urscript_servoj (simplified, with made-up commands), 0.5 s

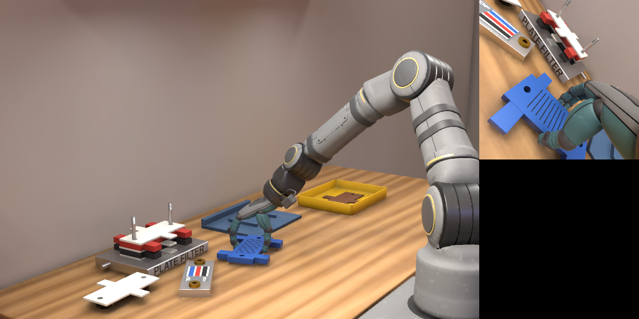R joints 51 37 36 104 14 17 -57, 534 -105 817, 0 0 -100, 95 30 0, 50, tips 13 10 104, 17 72 105, 3 72 105. Torso joints 476. Base. Camera -305 1116 1337, 57 -79 -22, -81 -58 0
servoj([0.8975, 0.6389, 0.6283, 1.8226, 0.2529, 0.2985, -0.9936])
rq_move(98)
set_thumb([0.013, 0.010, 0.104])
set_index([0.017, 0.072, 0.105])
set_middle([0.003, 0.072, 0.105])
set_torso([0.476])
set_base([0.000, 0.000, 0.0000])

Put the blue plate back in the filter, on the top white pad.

servoj([0.5257, 0.5113, 0.3994, 1.6331, 0.1663, 0.4457, -0.5758])
rq_move(144)
set_thumb([0.015, 0.043, 0.095])
set_index([0.017, 0.048, 0.101])
set_middle([0.003, 0.058, 0.102])
set_base([0.000, 0.000, -0.0001])
